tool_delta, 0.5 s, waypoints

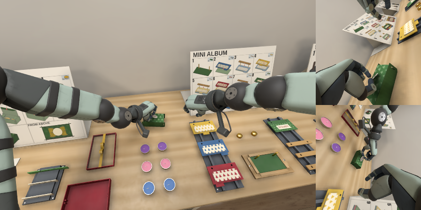R 133 389 333, 13 94 32, -89 -3 45, 15, tips 12 21 105, 13 59 106, 5 37 62, -8 34 55. L -25 472 388, 19 94 28, -52 34 -78, 0, tips 14 -30 91, 16 -46 92, 6 -37 61, -8 -34 54. Base. Head 0 46. Camera 525, 0 72 69, 100 0 0

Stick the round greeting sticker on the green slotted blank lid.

R500500500500500500501t500501500i500499500m500500500r500500499 L500503510494500500507t500504500i499493500m500500501r500500502 B500500500
